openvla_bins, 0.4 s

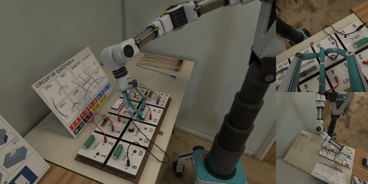R 10 109 853, 38 87 31, -92 39 4, 16, tips 0 3 196, 18 10 199, 19 -10 179. Base. Camera 711, 0 -80 -60

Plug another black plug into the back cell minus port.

110 116 102 117 72 139 2 128 128 128 128 128 128 128 128 128 128 128 128
